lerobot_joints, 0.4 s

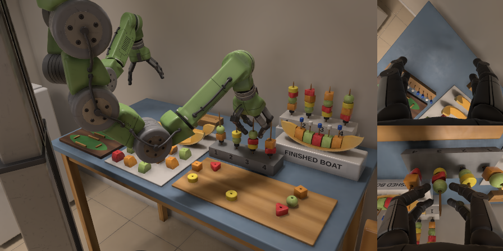R joints -3 -3 33 94 143 130 21, 548 -129 121, 34 19 -92, -49 87 0, 35, tips 18 -26 146, 18 26 147, -18 23 146, -18 -23 146. L joints 45 -23 71 80 113 157 -130, 362 479 175, 15 14 -98, 94 -31 10, 126, tips 18 74 147, 18 -74 147, -18 -74 147, -18 74 147. Torso joints 717. Base. Camera 37 -910 583, 31 85 -43, 92 -38 -8
{"right_j1.pos": -2.9, "right_j2.pos": -2.5, "right_j3.pos": 33.3, "right_j4.pos": 93.8, "right_j5.pos": 143.4, "right_j6.pos": 129.9, "right_j7.pos": 20.7, "right_grip.pos": 28, "right_thumb_x.pos": 18.4, "right_thumb_y.pos": -25.6, "right_thumb_z.pos": 146.3, "right_index_x.pos": 18.4, "right_index_y.pos": 25.5, "right_index_z.pos": 146.7, "right_middle_x.pos": -18.4, "right_middle_y.pos": 22.5, "right_middle_z.pos": 145.8, "right_ring_x.pos": -18.4, "right_ring_y.pos": -22.9, "right_ring_z.pos": 145.7, "left_j1.pos": 45.2, "left_j2.pos": -23.4, "left_j3.pos": 71.2, "left_j4.pos": 80.0, "left_j5.pos": 113.0, "left_j6.pos": 156.5, "left_j7.pos": -130.2, "left_grip.pos": 100, "left_thumb_x.pos": 18.4, "left_thumb_y.pos": 74.0, "left_thumb_z.pos": 146.6, "left_index_x.pos": 18.4, "left_index_y.pos": -74.1, "left_index_z.pos": 146.5, "left_middle_x.pos": -18.4, "left_middle_y.pos": -74.1, "left_middle_z.pos": 146.5, "left_ring_x.pos": -18.4, "left_ring_y.pos": 74.1, "left_ring_z.pos": 146.5, "t1.pos": 717.2, "forward.pos": 0.0, "left.pos": 0.0, "turn_left.pos": 0.0}

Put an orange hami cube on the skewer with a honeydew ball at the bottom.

{"right_j1.pos": -2.0, "right_j2.pos": -2.8, "right_j3.pos": 39.0, "right_j4.pos": 93.2, "right_j5.pos": 138.0, "right_j6.pos": 138.6, "right_j7.pos": 14.9, "right_grip.pos": 28, "right_thumb_x.pos": 18.4, "right_thumb_y.pos": -25.5, "right_thumb_z.pos": 146.2, "right_index_x.pos": 18.4, "right_index_y.pos": 25.0, "right_index_z.pos": 146.2, "right_middle_x.pos": -18.4, "right_middle_y.pos": 24.3, "right_middle_z.pos": 146.4, "right_ring_x.pos": -18.4, "right_ring_y.pos": -24.7, "right_ring_z.pos": 146.3, "left_j1.pos": 45.2, "left_j2.pos": -23.4, "left_j3.pos": 71.2, "left_j4.pos": 80.1, "left_j5.pos": 113.0, "left_j6.pos": 156.5, "left_j7.pos": -130.2, "left_grip.pos": 100, "left_thumb_x.pos": 18.4, "left_thumb_y.pos": 74.0, "left_thumb_z.pos": 146.6, "left_index_x.pos": 18.4, "left_index_y.pos": -74.1, "left_index_z.pos": 146.5, "left_middle_x.pos": -18.4, "left_middle_y.pos": -74.1, "left_middle_z.pos": 146.5, "left_ring_x.pos": -18.4, "left_ring_y.pos": 74.1, "left_ring_z.pos": 146.5, "t1.pos": 717.3, "forward.pos": 0.1, "left.pos": 0.0, "turn_left.pos": 0.0}
